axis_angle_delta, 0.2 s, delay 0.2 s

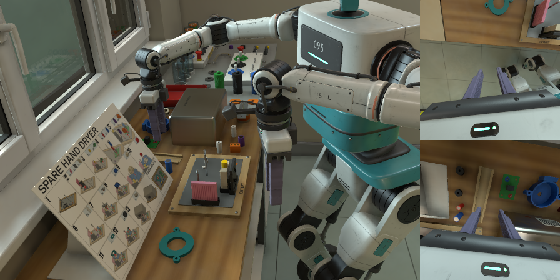R 544 -320 80, -1 1 -100, -48 -88 0, 52. L 399 271 198, 0 0 -100, -26 -97 0, 40. Base. Camera 712 955 764, -22 -84 -50, -95 30 -8

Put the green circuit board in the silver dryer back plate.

right position: 3.3 -7.5 -2.4; rotation: -0.53 -0.71 -0.46 0.6
left position: 0.0 0.0 0.0
base: 0.0 0.0 0.0
